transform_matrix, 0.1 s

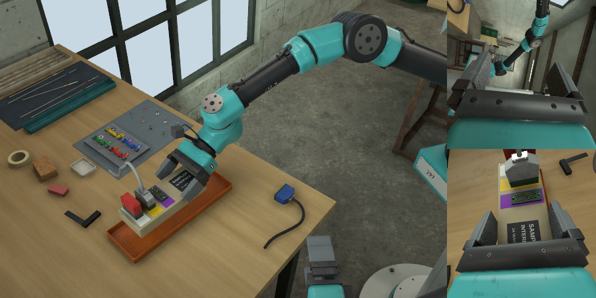R 909 -198 955, 79 42 -45, 46 -89 -3, 84. L 724 144 1062, -31 -95 4, 10 1 99, 94. Camera 1007 492 1720, -22 -69 -69, -95 30 0
right matrix: 0.413 0.461 0.785 0.909 0.184 -0.887 0.424 -0.198 0.892 -0.031 -0.451 0.955; gripper: 0.084
left matrix: 0.945 0.104 -0.310 0.724 -0.313 0.009 -0.950 0.144 -0.097 0.994 0.041 1.062; gripper: 0.094

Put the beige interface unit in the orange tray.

right matrix: 0.405 0.461 0.789 0.909 0.186 -0.887 0.423 -0.198 0.895 -0.025 -0.445 0.933; gripper: 0.074
left matrix: 0.945 0.105 -0.310 0.724 -0.313 0.009 -0.950 0.144 -0.097 0.994 0.041 1.062
